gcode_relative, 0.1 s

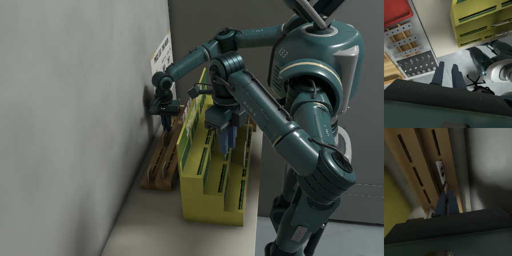R 556 -64 62, 0 -1 -100, 100 8 0, 5. L 221 383 350, 0 0 -100, -43 -90 0, 20. Base. Camera 68 1135 922, 25 -79 -56, -96 -27 -6

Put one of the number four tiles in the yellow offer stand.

T1 G91 G1 X0.3 Y0.2 Z-0.1 A0.0 B0.0 C0.0 S0.0
